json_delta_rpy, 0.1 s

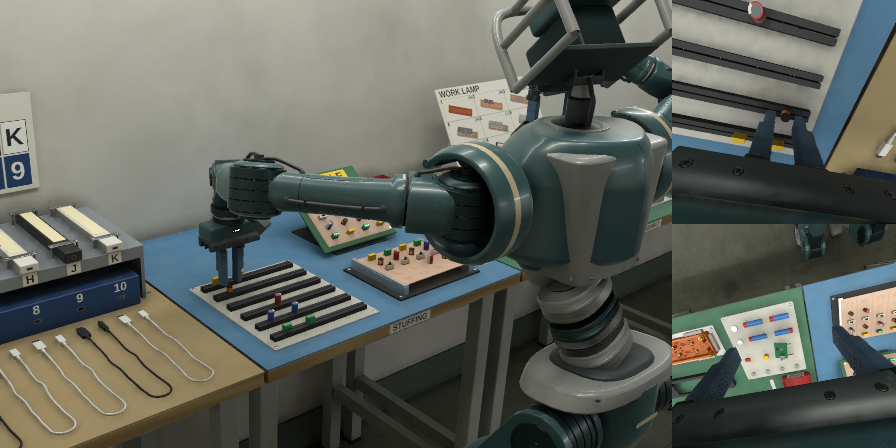R 311 -332 309, 0 0 -100, 0 100 0, 110. L 546 320 43, 0 0 -100, 0 100 0, 21. Base. Camera -688 1099 732, 71 -60 -37, -64 -77 3

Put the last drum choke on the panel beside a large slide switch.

{"left": {"position": {"x": 0.0, "y": -0.1, "z": -4.4}}}
